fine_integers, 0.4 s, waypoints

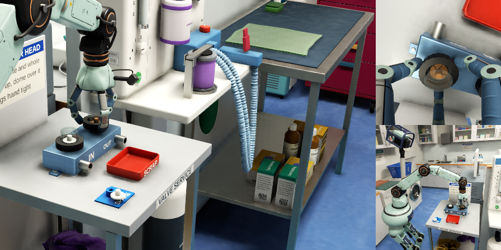R 611 -28 969, 0 0 -100, -94 33 0, 59, tips 0 -37 146, 34 17 146, -32 19 146. Camera -712 -575 1603, 89 21 -41, 26 -97 6
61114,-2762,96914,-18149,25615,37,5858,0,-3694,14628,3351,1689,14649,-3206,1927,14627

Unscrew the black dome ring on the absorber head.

61168,-2776,96943,-18127,25630,37,6627,0,-4159,14625,3743,1906,14658,-3655,2156,14633
